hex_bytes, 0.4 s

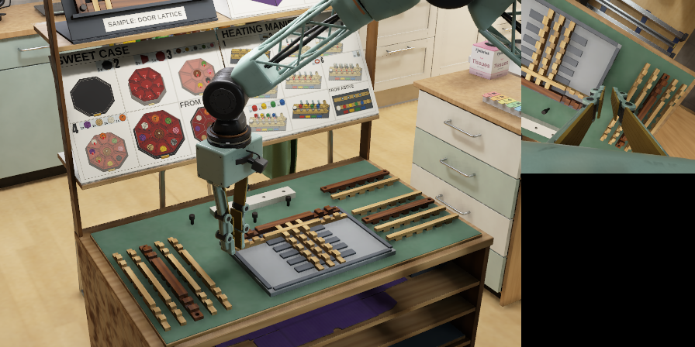R -65 858 1374, 1 100 0, -65 1 -76, 18. Base. Camera 950, 0 45 89, 100 0 0

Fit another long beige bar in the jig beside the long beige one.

81BADE82F8007F3B63E63800800800
